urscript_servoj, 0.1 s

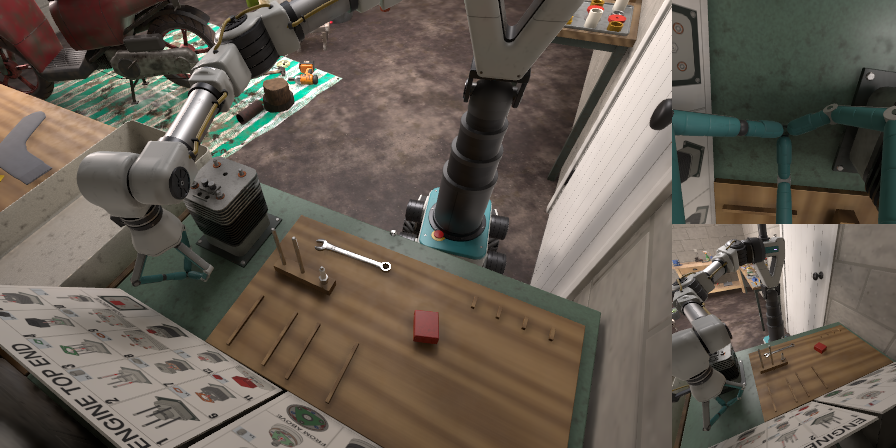R joints 69 52 -66 66 75 -88 -136, 649 -524 16, 0 0 -100, -84 54 0, 7, tips 0 -8 166, 9 5 167, -9 5 167. Torso joints 316. Base. Camera 905 -74 662, -57 -25 -78, -32 94 -7
servoj([1.2126, 0.9154, -1.1486, 1.1509, 1.3046, -1.5402, -2.3799])
rq_move(245)
set_thumb([0.000, -0.008, 0.166])
set_index([0.009, 0.005, 0.167])
set_middle([-0.009, 0.005, 0.167])
set_torso([0.316])
set_base([0.000, 0.000, 0.0000])

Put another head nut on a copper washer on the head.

servoj([1.2355, 0.9276, -1.1393, 1.1747, 1.3095, -1.5755, -2.3703])
rq_move(255)
set_thumb([0.000, -0.006, 0.166])
set_index([0.006, 0.004, 0.165])
set_middle([-0.005, 0.004, 0.165])
